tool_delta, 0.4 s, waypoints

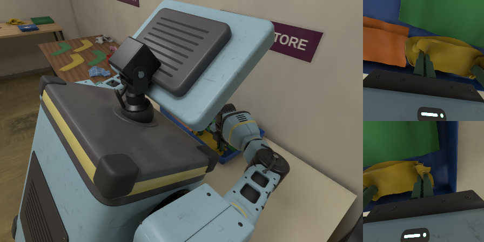R 200 686 676, 6 100 3, 61 -1 -79, 3. L 113 690 789, 5 100 3, 61 0 -79, 3. Base. Camera 714, 1 62 79, 100 -2 0

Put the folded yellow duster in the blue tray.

R500503502500500500512 L500499500500500500511 B500500500
